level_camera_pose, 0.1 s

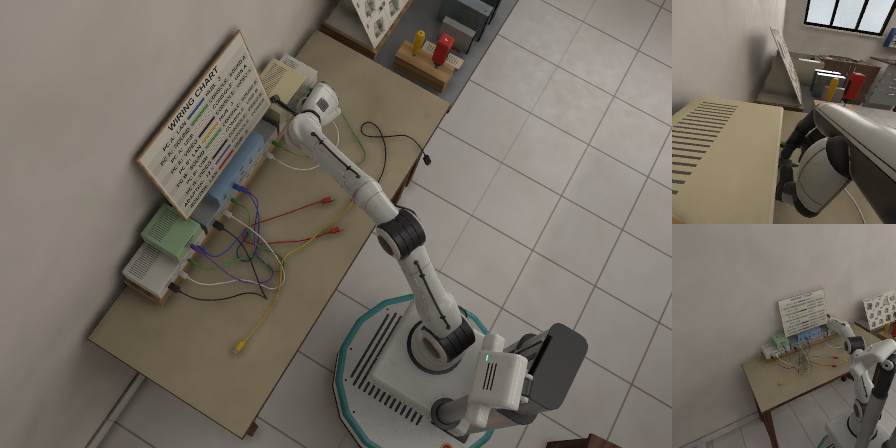R 15 1909 1068, -27 88 40, 70 -11 71, 0, tips 18 51 153, 26 81 158, 9 64 89, -14 61 80, -31 59 73. Base. Camera 1973, 5 94 33, 100 -6 0
R504977517473588540570489571000t500500500i500500500m500500500r500500500l500500500 B500500500

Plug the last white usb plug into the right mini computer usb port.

R503978517473588539570489571000t500499500r500500499
